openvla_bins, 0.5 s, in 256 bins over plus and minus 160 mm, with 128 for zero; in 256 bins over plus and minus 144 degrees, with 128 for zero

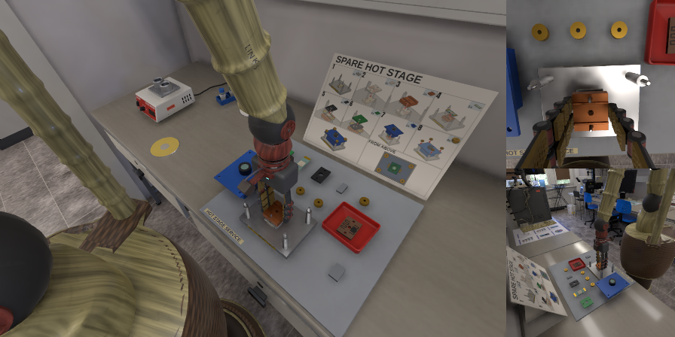R 61 105 635, 10 68 73, 71 46 -53, 49. Base. Camera 615, -10 -68 -73

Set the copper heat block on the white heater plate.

128 134 135 128 128 128 84 128 128 128
